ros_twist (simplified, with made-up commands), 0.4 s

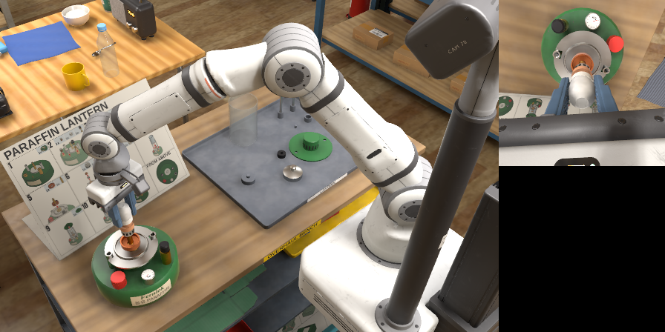R 425 466 216, 0 -1 -100, -27 96 -1, 32. Base. Camera -321 721 1074, 56 -45 -69, -63 -78 0

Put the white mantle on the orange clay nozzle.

twist: {linear: {x: 0.001, y: 0.001, z: -0.024}, angular: {x: 0.00, y: 0.00, z: 0.00}}
gripper: {position: 0.028}
cmd_vel: {linear: {x: 0.000, y: 0.000}, angular: {z: 0.000}}
